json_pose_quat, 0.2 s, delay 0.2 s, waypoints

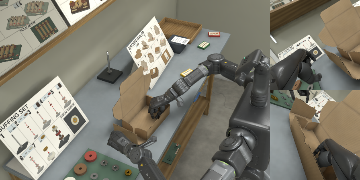R 506 13 19, 12 9 -99, 79 59 15, 0, tips 15 38 124, 16 57 126, 6 44 75, -10 40 66, -21 39 60. L 545 314 95, 53 -24 -82, -80 18 -57, 31, tips 15 -15 124, 15 -79 125, 6 -43 74, -10 -41 66, -21 -39 60. Base. Camera -55 1043 1177, 43 -64 -64, -85 -52 -4
{"right": {"position": [0.506, 0.013, 0.019], "rotation": [0.035, 0.445, 0.892, 0.067], "gripper": 0.000, "thumb": [0.015, 0.038, 0.124], "index": [0.016, 0.057, 0.126], "middle": [0.006, 0.044, 0.075], "ring": [-0.010, 0.040, 0.066], "little": [-0.021, 0.039, 0.060]}, "left": {"position": [0.545, 0.314, 0.095], "rotation": [0.142, -0.581, 0.755, -0.268], "gripper": 0.031, "thumb": [0.015, -0.015, 0.124], "index": [0.015, -0.079, 0.125], "middle": [0.006, -0.043, 0.074], "ring": [-0.010, -0.041, 0.066], "little": [-0.021, -0.039, 0.060]}, "base": [0.000, 0.000, 0.000]}

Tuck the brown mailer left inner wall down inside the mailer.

{"right": {"position": [0.506, 0.012, 0.007], "rotation": [0.033, 0.446, 0.892, 0.064], "gripper": 0.005, "thumb": [0.016, 0.030, 0.126], "index": [0.016, 0.056, 0.126], "ring": [-0.011, 0.040, 0.066]}, "left": {"position": [0.546, 0.318, 0.086], "rotation": [0.150, -0.615, 0.719, -0.286], "index": [0.016, -0.078, 0.125], "middle": [0.006, -0.043, 0.073], "ring": [-0.010, -0.041, 0.065], "little": [-0.021, -0.040, 0.059]}, "base": [0.000, 0.000, -0.001]}
